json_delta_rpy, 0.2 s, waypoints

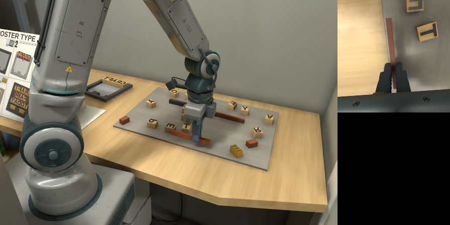R 333 -257 48, 0 -1 -100, 99 -14 0, 7. Base. Camera -306 -354 503, 83 24 -51, 28 -96 2

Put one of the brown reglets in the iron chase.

{"arm": {"position": {"x": 19.1, "y": 28.3, "z": 37.1}, "grip": 0.04}, "base": {"forward": 0.3, "left": 0.0, "turn_left": 0.0}}
